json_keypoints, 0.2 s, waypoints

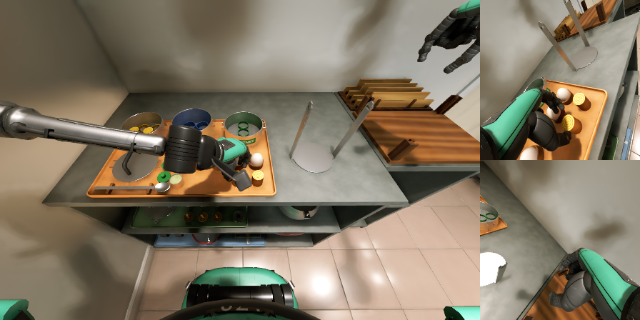R 556 -447 1099, 0 0 -100, 97 26 0, 29, tips 15 16 124, 15 77 125, 6 43 74, -10 40 66, -22 39 59. L 414 10 871, 6 -4 -100, -81 58 -8, 43, tips 15 -18 124, 24 -76 125, 6 -76 125, -10 -41 66, -21 -39 59. Base. Head 0 42. Camera 156 0 1245, 62 0 -79, 0 -100 0
{"right": {"points": [556.4, -446.6, 1219.0, 532.4, -453.3, 1099.1, 580.0, -440.4, 1099.0], "thumb": [14.8, 16.1, 124.2], "index": [15.1, 77.3, 125.2], "middle": [6.0, 43.4, 74.4], "ring": [-10.0, 39.9, 66.0], "little": [-21.7, 39.1, 59.5]}, "left": {"points": [406.1, 14.1, 990.2, 388.3, 27.6, 868.2, 439.5, -8.6, 872.9], "thumb": [14.8, -17.9, 124.2], "index": [24.0, -75.7, 125.3], "middle": [6.2, -75.8, 125.1], "ring": [-10.1, -40.5, 65.8], "little": [-21.3, -38.9, 59.4]}, "base": [0.0, 0.0, 0.000], "head": [-0.001, 0.732]}

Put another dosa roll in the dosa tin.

{"right": {"points": [556.7, -446.5, 1218.9, 532.7, -453.1, 1099.0, 580.3, -440.3, 1098.9], "thumb": [14.6, 16.1, 124.4], "index": [14.9, 77.5, 125.2], "middle": [5.9, 43.4, 74.7], "ring": [-10.1, 40.1, 65.5], "little": [-21.1, 39.1, 58.9]}, "left": {"points": [406.3, 15.1, 965.8, 391.5, 26.4, 844.1, 436.8, -5.5, 848.3], "thumb": [14.8, -19.9, 124.2], "index": [24.0, -74.7, 125.3], "middle": [6.2, -74.8, 125.1], "ring": [-9.7, -40.6, 65.2], "little": [-20.9, -38.8, 59.5]}}
